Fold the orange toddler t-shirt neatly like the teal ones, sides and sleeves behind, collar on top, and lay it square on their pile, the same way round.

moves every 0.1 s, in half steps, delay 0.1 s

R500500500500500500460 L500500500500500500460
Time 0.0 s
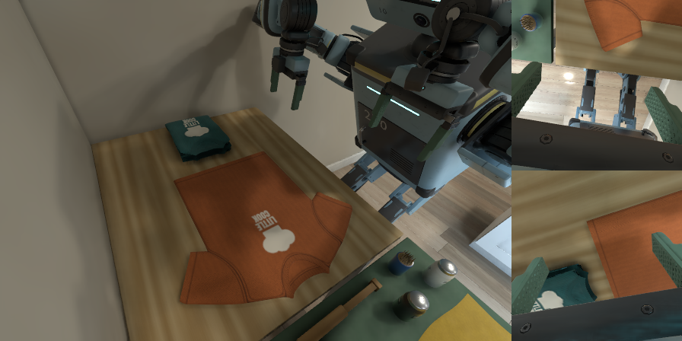C543 R527578422499600500545500410110e515538496 L576564353500600500456500590110e618524289

R493502496500502500460 L494504493500502500460
R482506488500508500460 L483512484500508500460
R472512483500512500463 L472518475500512500500
R465514479500514500500 L464522468500514500500
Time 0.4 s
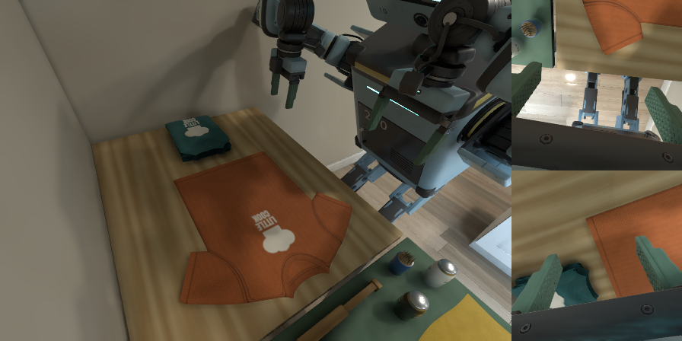C543 R524579420500600500541500409071e515538495 L573566351500600500460500591109e617526289

R458516474500518500500 L461526465500518500460
R455518471500520500500 L456530460500520500469
R450522470500522500500 L451536458500522500500
R445524468500526500500e492504473 L448538454500524500500e493528491
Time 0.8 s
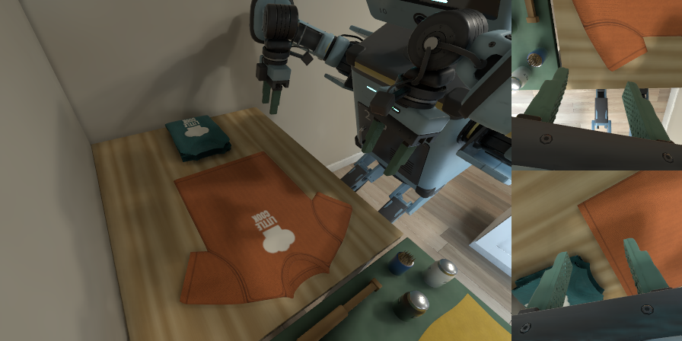C543 R515583415500600500528500404056e513540491 L564572342500600500473500596056e615532287

R443526466501528502500e493502467 L445540451501528502500
R442530464499528502500e492506465 L442542450499530502500
R442534464498530501500e491512461 L442548450499530502500
R440534465500534500500 L440550450500532500500
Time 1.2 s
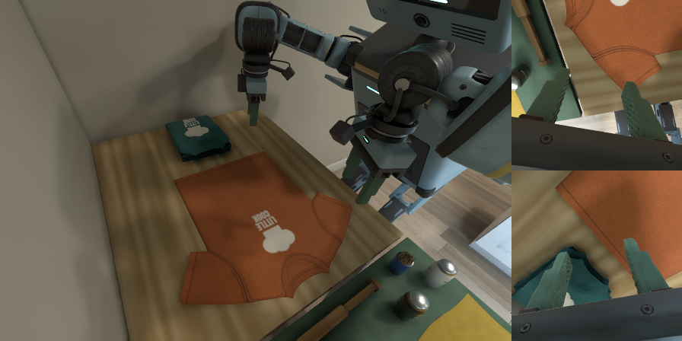C543 R502589407500600500507500400056e511541484 L552581332500600500494500600056e613539285

R442534464500534500500 L442550450500534500500
R443536466499534502500 L445550451501536502500
R445538468501536502500 L448550454501536502500e481522505
R450540470500536500500 L449550460499536502500
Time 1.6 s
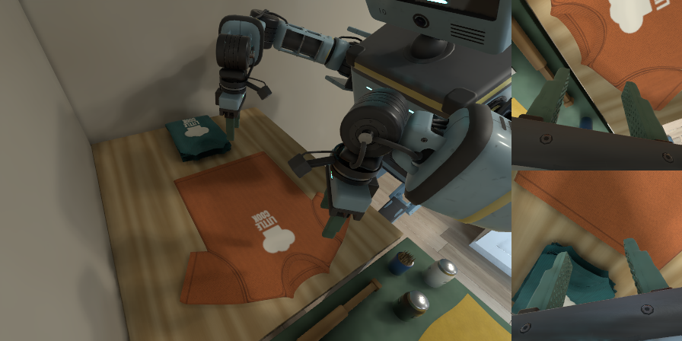C543 R489597400500600500480500402056e509545474 L539593321500600501520499598056e609547285

R453542472498536501500 L452552462499536502500
R455544473499534502500 L457554464500536500500
R460542476501534502500 L460550468500534500500
R465540479500534500500 L465548470499534502500
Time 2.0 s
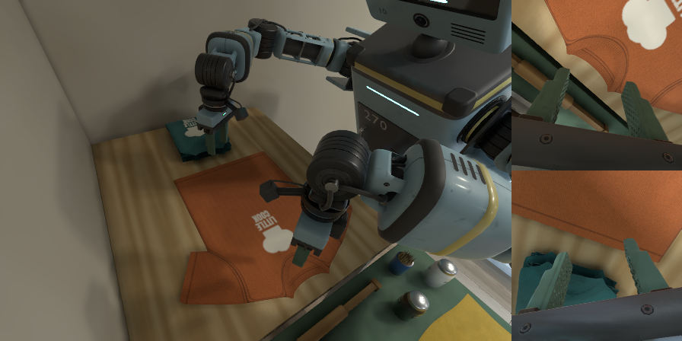C543 R479606394500600500455500411056e509550465 L529604312500600500546499589056e603552287

R470540481500532500500 L470546475499534502500
R475538484501530502500 L474544480500532500500
R477538486501530502500 L477542484500528500500
R478536489498528501500 L479540485501528502500
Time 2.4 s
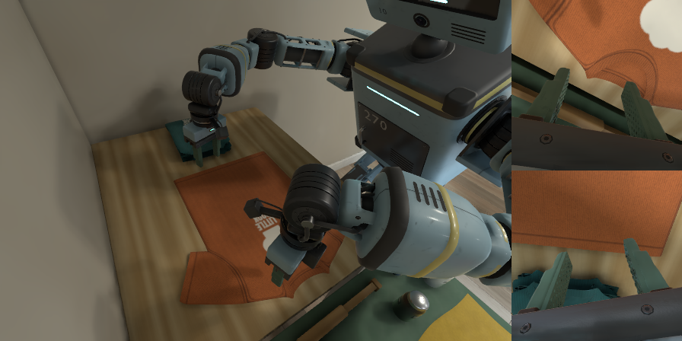C543 R472615390500600501434500425056e509555457 L523614307501600500566500575056e599558290

R485534490498526501500 L484536488501526502500e490512507
R488530493500524500500 L488532493500522500500
R490528494500520500500 L490528494498520501500
R491524496500518500500 L492526494499518502500
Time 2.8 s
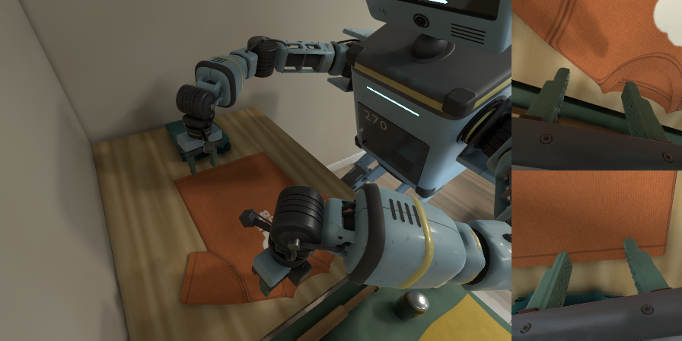C543 R469622388500600500421500439056e510560452 L520622305500600500579500561056e596561292

R495520495500514500500 L493522496500514500500
R497518497500512500500 L495518497500512500500
R498512499500508500500 L498510499500508500500
hold
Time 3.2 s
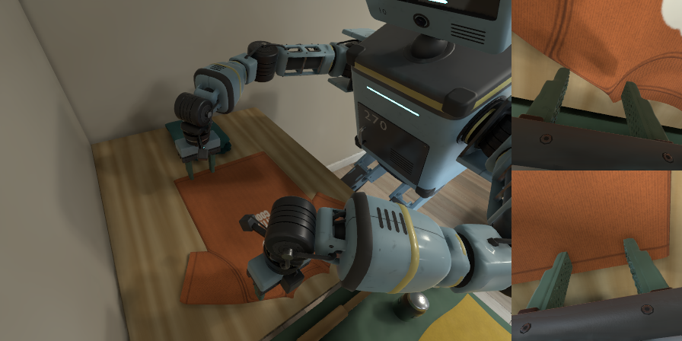C543 R468626387501600500415501448056e510562450 L518626304500600500585500552056e595564293

L500500500
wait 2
R499504502 L499506502
R496512507 L496512507
R494518510 L494516510
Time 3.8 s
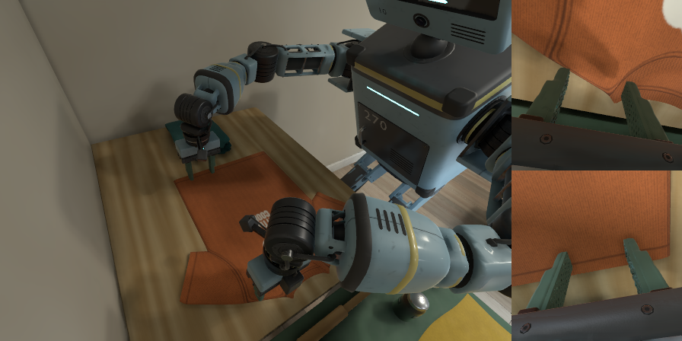C543 R468627387500600500414500448056e510563450 L518627304500600500585500552056e594565293

R493518510 L494518510
R496514507 L496516507
R499510502 L497510503
R500508500 L500506500
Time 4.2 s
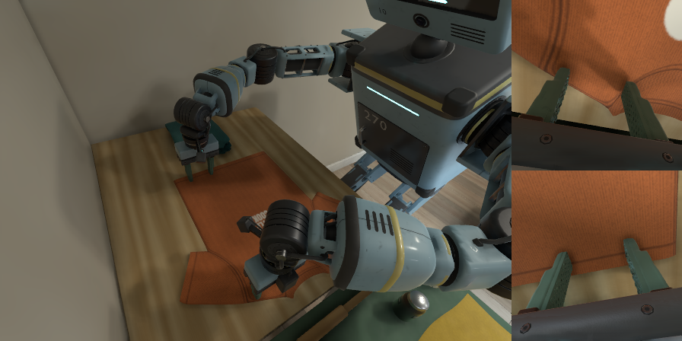C543 R466631389501600500414500448056e510565451 L517631306500600500585500552056e593567294

R500508500 L500506500
R500508500 L500508500
R500508500500500500500 L500508500
L500506500
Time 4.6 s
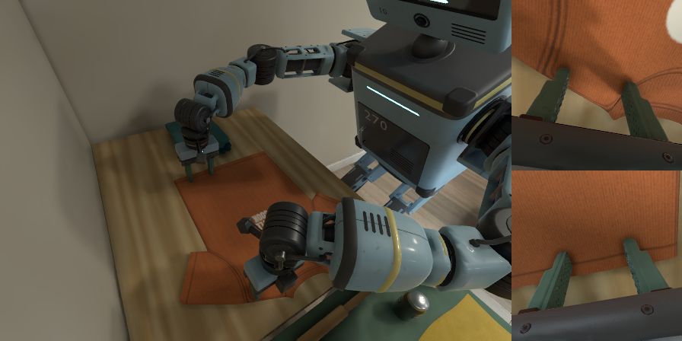C543 R466631389500600500414500448056e510565451 L517632306500600500585500552056e593567295

L500508500
hold
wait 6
R500508500500500500490 L500508500500500500490
R500508500500500500490 L500508500500500500490
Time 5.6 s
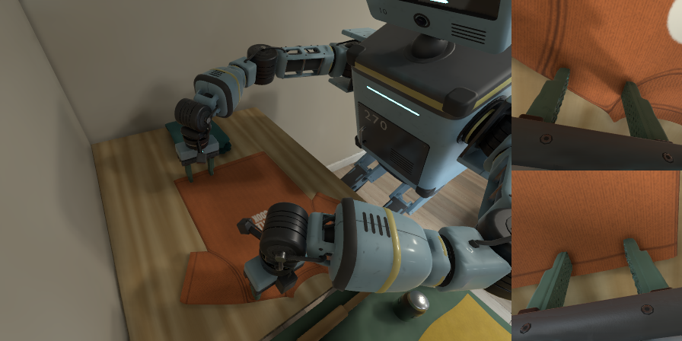C543 R466631389500600500415500448056e510565451 L517632306500600500585500552056e593568295

hold
R500508500502500499503
R500508500502500499495 L499506498500500500494
hold
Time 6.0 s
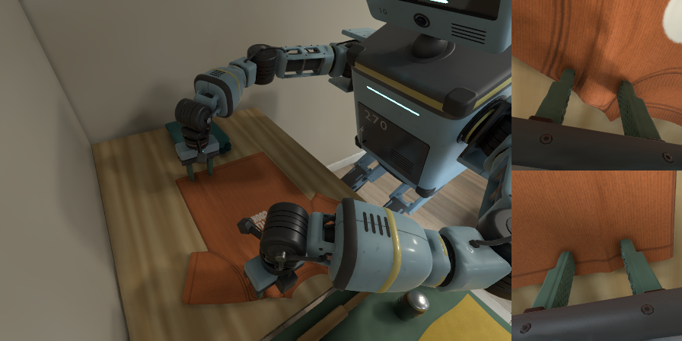C543 R466631389500600500415500448049e510565451 L517632306500600500585500552041e593568295

L499508498
hold
R500508500499500498491 L499508498500500500492
hold
hold
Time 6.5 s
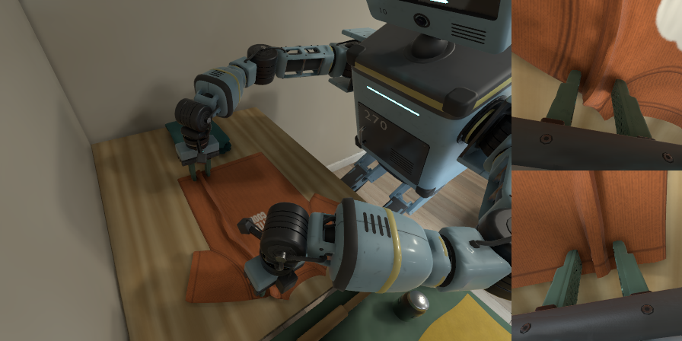C543 R466631389500600500415500448033e510565451 L517632306500600500585500552033e593568295

hold
R500510500500500500494 L499506498500500500494
hold
R500508500502500499500 L499508498
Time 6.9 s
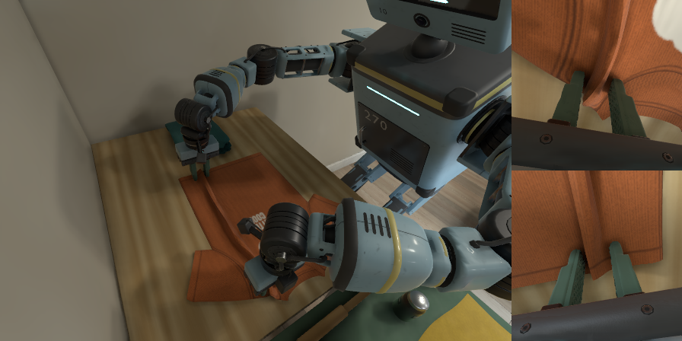C543 R466631389500600499415499448027e510565451 L517632306500600500585500552027e593568294

hold
R500508500500500500492 L499508498499500498492
hold
hold
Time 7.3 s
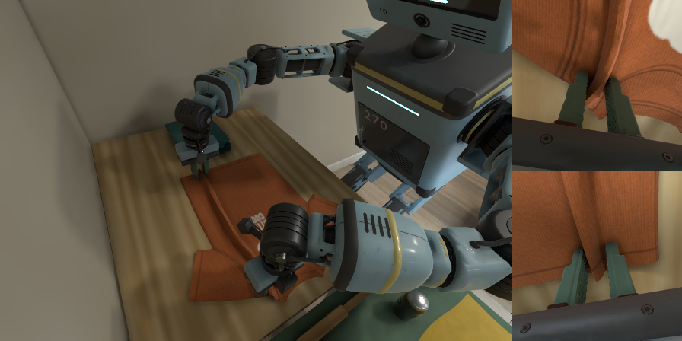C543 R466631389500600500415499448019e510565451 L517632306500600500585500552019e593568295

hold
R500508500502500499493 L499508498500500500493
hold
hold
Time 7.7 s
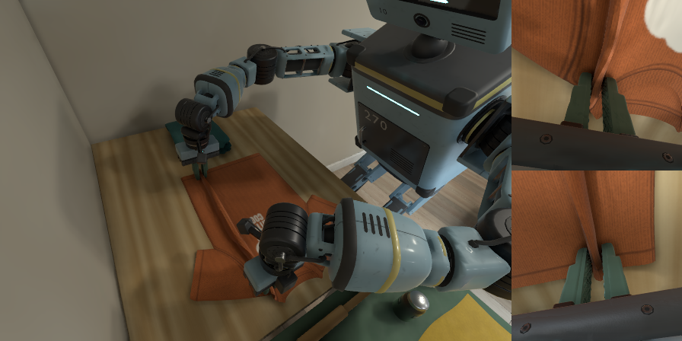C543 R466631389500600500414499448012e510565451 L517632306500600500585500552013e593568295

hold
R500508500499500498495 L499506498500500500495
hold
L499508498498500501495
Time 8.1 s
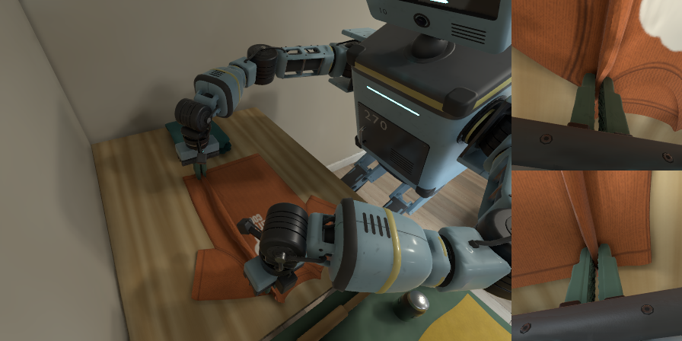C543 R466631389500600499414500448006e510565451 L517632306500600500585500552006e593568295

hold
hold
R498510501502500499495
hold
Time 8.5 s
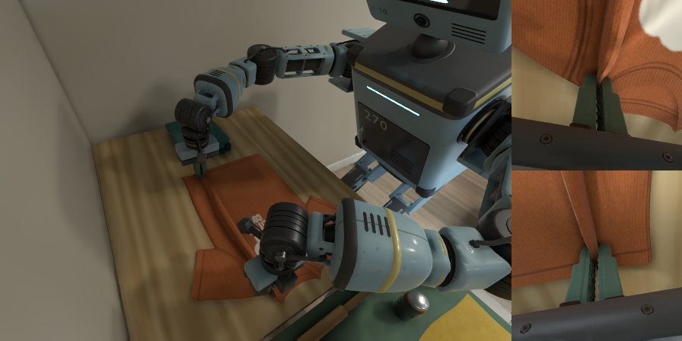C543 R466631389500600500414500448004e510565451 L517632306500600500585501552004e593568295

R500508500500500500500
hold
hold
hold
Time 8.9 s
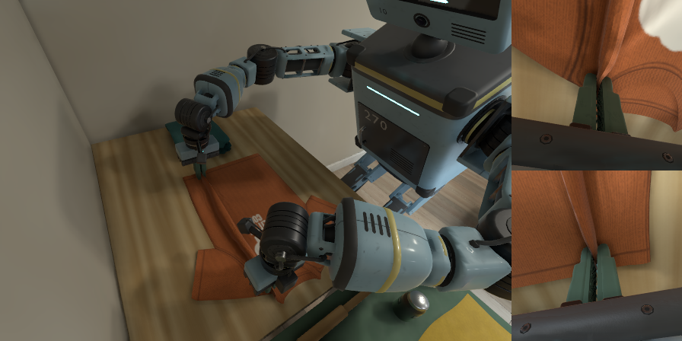C543 R466631389500600499415499448004e510565451 L517632306500600500585501552004e593568295

hold
R500502500 L499500498
R500492500501500502500 L499490498499500502500
R498480501499500504500 L499480498
R500470500497500505500 L500470500497500505500
R500462500495500505500 L500462500496500507500
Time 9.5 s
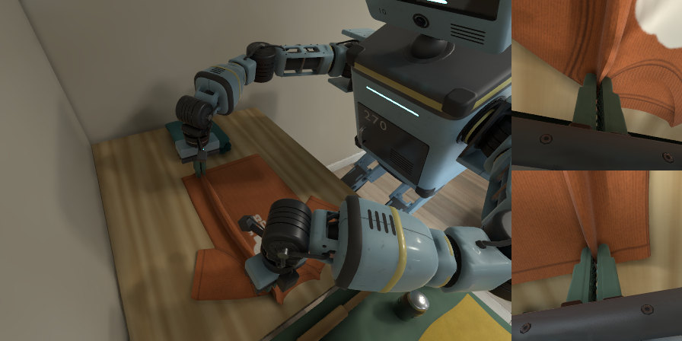C543 R466628389497600499415497448004e510564452 L517629306498600499585502552004e594567294

R498458501496500507500 L498458499496500507500
R496452499494500508500 L498452499496500507500
R495448497494500510500 L498448499494500508500
R495442495494500510500 L495442497493500510500e510464493
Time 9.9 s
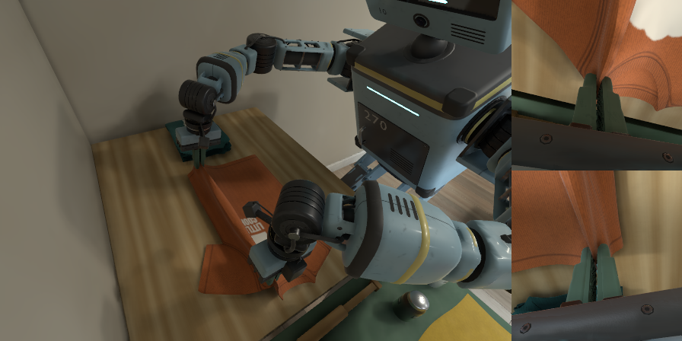C543 R466618389492600495415490448004e509559457 L516619306492600495585510552004e596563292

R495440495493500510500 L495440495493500512500
R493434496491500513500 L492434494493500512500
R490432494493500512500 L490432494491500513500
R488430493493500512500 L488430493491500513500
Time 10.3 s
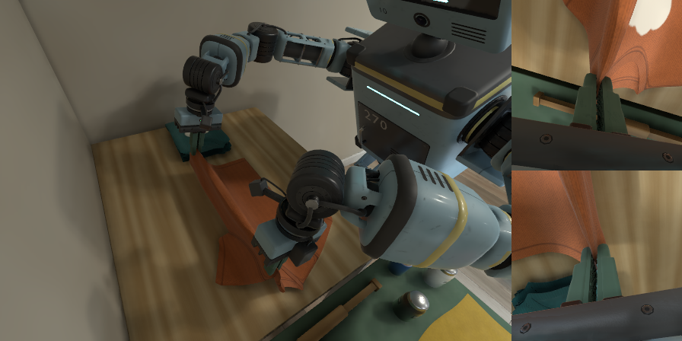C543 R464604388483598490416480449004e509552461 L515605305483598490584520551004e599555290

R485428492492500515500 L487430491492500515500
R483428490490500517500 L485428490490500515500
R482430488490500515500 L482428488490500515500e507466502
R480430487490500515500 L480430489490500515500e504464505
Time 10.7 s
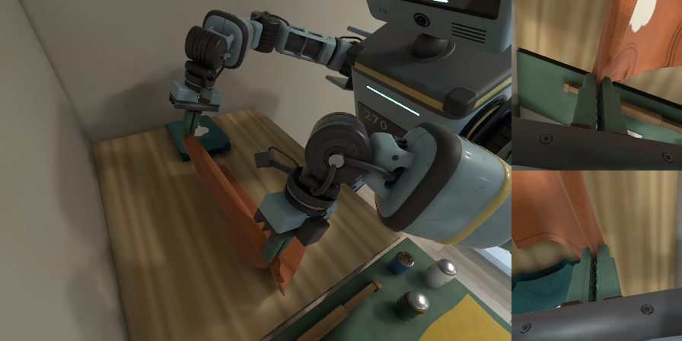C543 R461589386472595483419467451004e510545463 L512590303472594483581533549004e601549290

R478432487490500517500 L478432487490500515500
R478436487490500517500 L477436486490500515500
R475434484490500517500e509468495 L475434484490500517500
R474440482490500515500 L475440484490500517500
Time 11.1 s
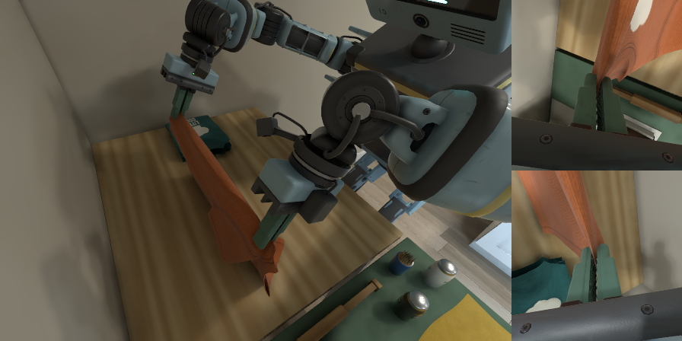C543 R456574383461589477424454454004e511539464 L507575300461589476576545546004e601543291

R474446482490500515500 L475444484490500517500
R473450485490500515500 L473452485492500515500
R473454485492500515500 L473456485492500515500
R475458484492500515500 L473458485490500515500
